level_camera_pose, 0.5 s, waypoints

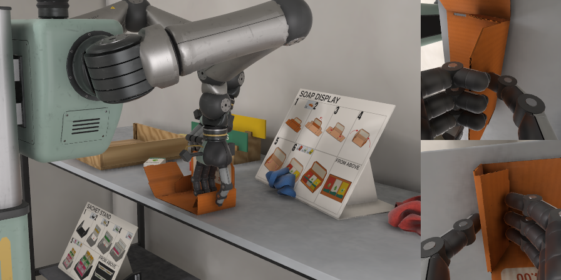R 10 419 1425, 0 100 0, -60 0 80, 22, tips 0 -17 145, 23 24 146, 0 23 147, -23 24 147. L -10 357 1568, -27 94 -21, 73 35 58, 0, tips 0 0 145, 23 -11 108, 0 -11 108, -23 -11 108. Base. Camera 453, 0 19 98, 100 0 0
R503605606500600500440500580022t500500500i500500500m500500500r500500500 L497589642473594479573535558000t500500500i500500500m500500500r500500500 B500500500

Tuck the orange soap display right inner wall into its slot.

R503605606500600500440500580000t500530482i500481494m500480493r500481493 L497590642473594479573534558000t500497499i500500501m500501501r500500502
